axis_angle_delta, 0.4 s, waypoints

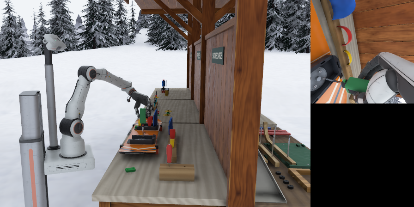R 561 143 248, -21 -70 -68, 96 -26 -3, 36, tips 21 36 176, 29 94 178, 6 93 178, -18 93 173, -39 92 155. Base. Camera 46 -1780 677, 30 94 -17, 95 -30 0

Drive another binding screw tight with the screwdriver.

position: 0.0 -0.2 -1.1; rotation: 0.71 0.71 0.05 0.1; gripper: 2.1; thumb: -0.3 3.0 -0.9; index: 0.0 -1.6 -0.5; middle: 0.0 -0.8 -0.3; ring: 0.0 -0.4 -0.1; little: 0.0 -0.1 0.0
base: 0.0 0.0 0.0
